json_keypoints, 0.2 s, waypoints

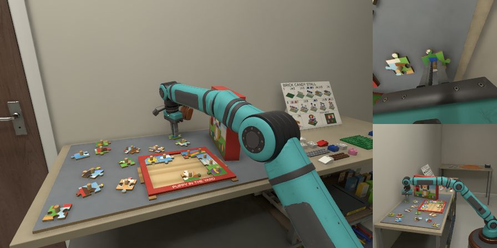R 887 484 33, 7 -10 -99, 82 57 0, 13. Camera -70 429 400, 95 0 -31, 0 -100 1
{"arm": {"points": [879.2, 495.8, 152.0, 873.9, 474.5, 32.9, 900.7, 493.1, 32.8]}}

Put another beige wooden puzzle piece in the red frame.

{"arm": {"points": [879.6, 495.6, 152.0, 879.3, 478.1, 32.8, 895.7, 489.5, 32.8]}}
